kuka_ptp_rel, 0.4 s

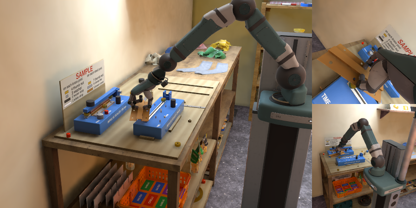R joints 75 33 101 8 -1, 227 -588 129, 0 0 -100, 26 -97 0, 9, tips 16 28 107, 19 60 108, 6 45 63. Torso joints 642. Base. Camera 1502 -91 701, -88 -29 -37, -32 95 1

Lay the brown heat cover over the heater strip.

PTP_REL {A1 8.44, A2 -3.19, A3 7.08, A4 -3.82, A5 0.05}
GRIP(0.0)
